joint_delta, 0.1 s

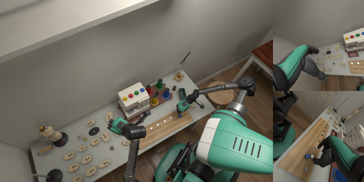R joints 23 96 -55 123 112 -32 -64, 306 -282 109, 0 -1 -100, 34 94 -1, 24, tips 15 20 124, 15 74 126, 6 43 74, -10 40 66, -21 39 60. L joints 110 43 -50 94 75 -115 43, 462 206 618, 0 0 -100, -100 0 0, 96, tips 15 12 123, 21 -106 124, 4 -106 125, -13 -107 122, -28 -104 102. Torso joints 298. Base. Camera 218 357 1507, 32 -36 -88, -79 -61 -4

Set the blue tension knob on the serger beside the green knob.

R491491490490499510481501t500500500i500500500m500500500r500500500l500500500 B500500500
